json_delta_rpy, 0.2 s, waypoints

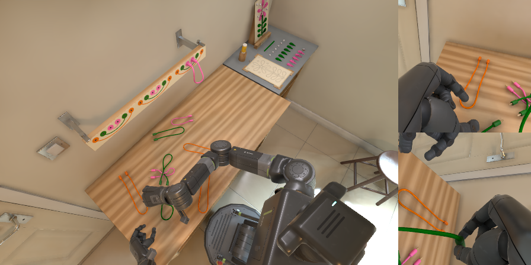R 509 27 242, 42 -38 -82, 65 76 -1, 0, tips 14 36 124, 16 59 126, 7 44 67, -9 40 59, -21 39 53. L 470 164 187, 12 -70 -71, -99 -16 0, 17, tips 15 -25 125, 15 -69 125, 6 -43 74, -10 -40 66, -21 -39 60. Base. Camera 241 94 1100, 22 -42 -88, -91 -42 -2

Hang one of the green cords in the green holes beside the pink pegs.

{"right": {"position": {"x": 9.1, "y": 4.2, "z": 60.0}, "rotation": {"roll": 3.3, "pitch": -1.3, "yaw": 9.0}, "thumb": {"thumb_x": 2.1, "thumb_y": 16.9, "thumb_z": -5.9}, "index": {"index_x": 3.0, "index_y": -17.8, "index_z": -7.5}, "middle": {"middle_x": 0.0, "middle_y": 0.0, "middle_z": -2.2}, "ring": {"ring_x": 0.0, "ring_y": 1.1, "ring_z": -2.2}, "little": {"little_x": 0.3, "little_y": 1.0, "little_z": -1.2}}, "left": {"position": {"x": 4.2, "y": -9.1, "z": -20.0}, "rotation": {"roll": 0.1, "pitch": -0.5, "yaw": 0.5}, "thumb": {"thumb_x": 0.1, "thumb_y": 0.2, "thumb_z": 0.0}, "index": {"index_x": -0.1, "index_y": -0.1, "index_z": 0.0}, "middle": {"middle_x": -0.1, "middle_y": -0.1, "middle_z": -0.3}, "ring": {"ring_x": 0.0, "ring_y": -0.1, "ring_z": -0.3}, "little": {"little_x": 0.2, "little_y": -0.1, "little_z": -0.2}}, "base": {"forward": -0.1, "left": 0.2, "turn_left": 0.0}}
